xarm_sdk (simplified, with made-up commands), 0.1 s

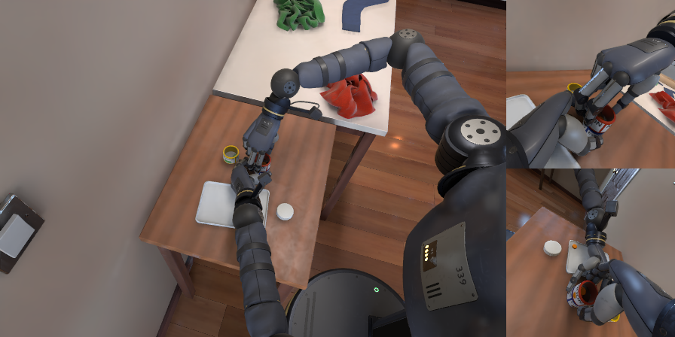R 465 -304 869, 0 -1 -100, 37 93 -1, 54, tips 15 12 124, 24 81 125, 6 81 125, -10 40 66, -22 39 60. L 469 -301 825, -43 -74 -52, -87 50 0, 39, tips 15 -17 125, 23 -71 126, 7 -71 125, -10 -43 55, -22 -42 51. Base. Camera 431 221 1628, 6 -54 -84, -98 -20 6
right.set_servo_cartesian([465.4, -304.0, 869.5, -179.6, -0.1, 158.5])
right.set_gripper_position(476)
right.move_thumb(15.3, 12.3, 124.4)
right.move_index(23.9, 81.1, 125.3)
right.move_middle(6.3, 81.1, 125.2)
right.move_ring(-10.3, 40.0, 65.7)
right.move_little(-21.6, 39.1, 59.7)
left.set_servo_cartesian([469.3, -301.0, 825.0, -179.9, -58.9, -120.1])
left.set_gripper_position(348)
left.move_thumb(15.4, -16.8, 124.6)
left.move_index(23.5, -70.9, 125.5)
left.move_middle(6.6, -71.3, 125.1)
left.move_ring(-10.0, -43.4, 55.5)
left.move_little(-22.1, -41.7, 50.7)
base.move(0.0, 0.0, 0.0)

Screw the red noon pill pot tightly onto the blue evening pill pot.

right.set_servo_cartesian([465.4, -302.9, 869.2, -179.6, -0.1, 185.0])
right.set_gripper_position(474)
right.move_thumb(15.4, 12.4, 124.5)
right.move_index(23.9, 81.3, 125.3)
right.move_middle(6.3, 80.7, 125.2)
right.move_ring(-10.3, 40.0, 65.3)
right.move_little(-21.3, 39.1, 59.7)
left.set_servo_cartesian([469.4, -301.2, 824.6, -180.3, -59.0, -119.7])
left.set_gripper_position(217)
left.move_thumb(17.8, -54.7, 112.6)
left.move_index(21.8, -51.1, 120.1)
left.move_middle(5.9, -53.2, 119.0)
left.move_ring(-10.1, -43.6, 55.3)
left.move_little(-21.8, -41.7, 50.6)
